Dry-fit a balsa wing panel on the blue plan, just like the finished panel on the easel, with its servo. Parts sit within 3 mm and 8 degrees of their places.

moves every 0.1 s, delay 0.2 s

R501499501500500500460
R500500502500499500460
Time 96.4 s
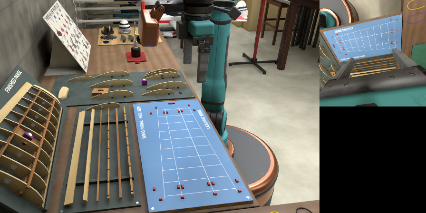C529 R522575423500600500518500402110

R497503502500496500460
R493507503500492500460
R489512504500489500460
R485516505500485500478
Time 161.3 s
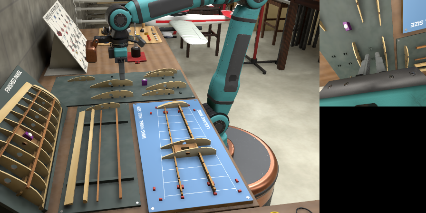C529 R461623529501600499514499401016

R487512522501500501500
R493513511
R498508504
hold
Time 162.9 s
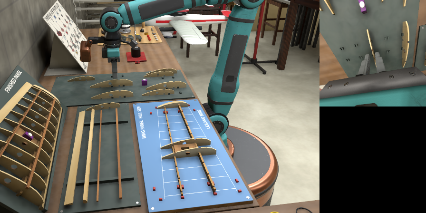C529 R455630538500600500514500401016

R501509499
hold
R501500500
R501499501500500500484
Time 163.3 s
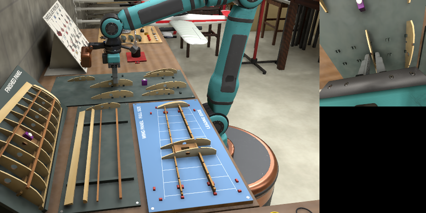C529 R455634538500600500514500401016

hold
hold
hold
hold
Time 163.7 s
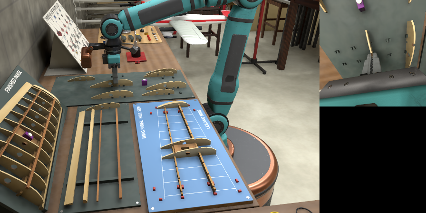C529 R455634538500600500514500401002

hold
R501493500
R501485500
R501474500
R501467498
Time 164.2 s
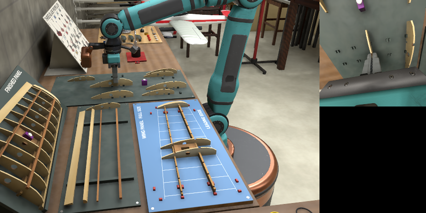C529 R455631538500600500514500401002

R505464491
R509466482
R516476470
R521487460
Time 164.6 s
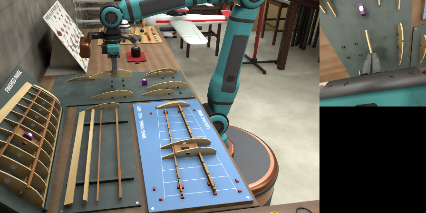C529 R456620535500600500514500401002

R525497450
R528499445
R530500442
R530499441
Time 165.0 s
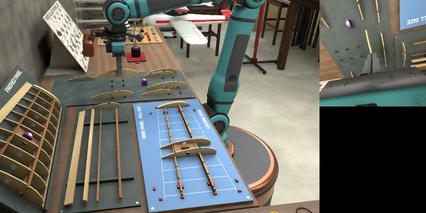C529 R464617518500600501514501401002

R530500441
R530500441
R530500441
R530499441
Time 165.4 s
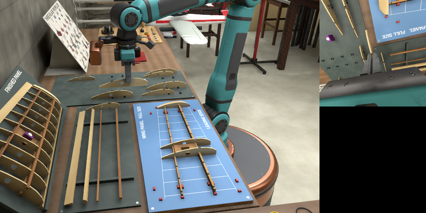C529 R475617496500600501514501401002

R530500441
R530500441
R530500441
R530500441
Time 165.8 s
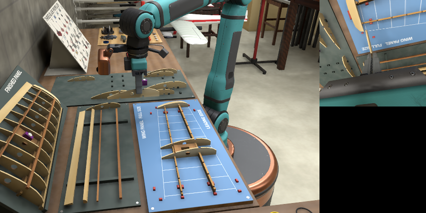C529 R487617472500600501514501401002

R530499441
R530500441
R530499441
R530500441
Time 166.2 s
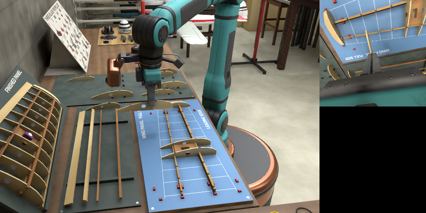C529 R498617450500600501514501401002

R529499442
R529500442
R529500442
R530500441
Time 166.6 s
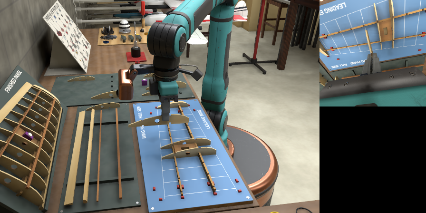C529 R509617428500600501514501401002

R530499441
R530499441
R529499442
R528500444
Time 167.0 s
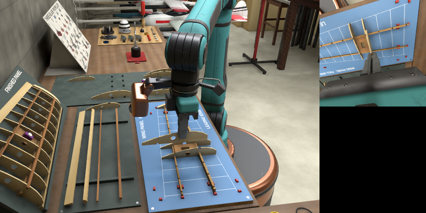C529 R518617409500600501514501401002

R525503449
R522508456
R516517469
R510525482
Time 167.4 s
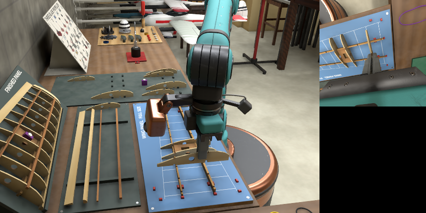C529 R528618390500600501515501401002

R505525493
R502519498499500500500
R501509501
hold
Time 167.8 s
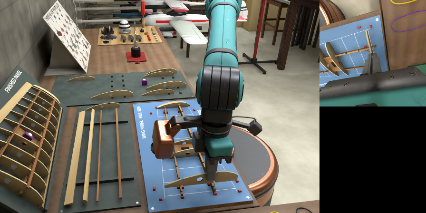C529 R530628385500600500514500401002

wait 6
R500498502
hold
hold
hold
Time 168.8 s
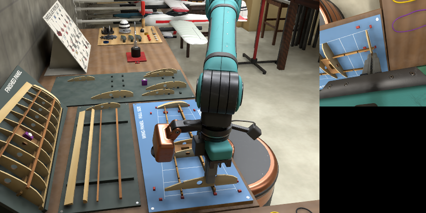C529 R530628385500600500514500401002

R501502500
R501505500
R501507500
R501506501
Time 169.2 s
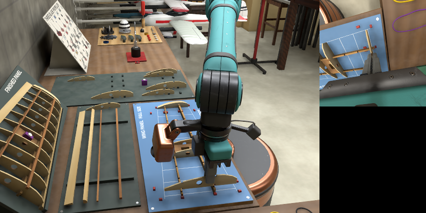C529 R530629385500600500514500401002

R501504501
R501503501
R501503501
R501503501
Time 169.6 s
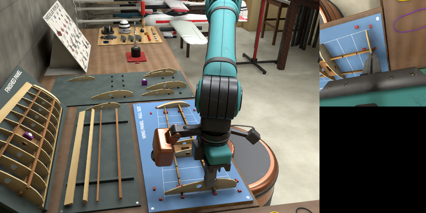C529 R530632385500600500514500401002

hold
hold
hold
R501499501500500500510
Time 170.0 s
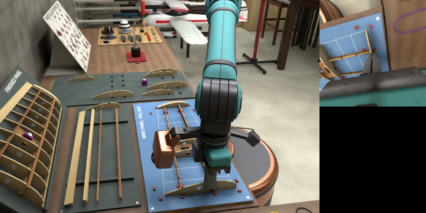C529 R530633385500600500514500401002

hold
hold
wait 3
R500492501
R500485503
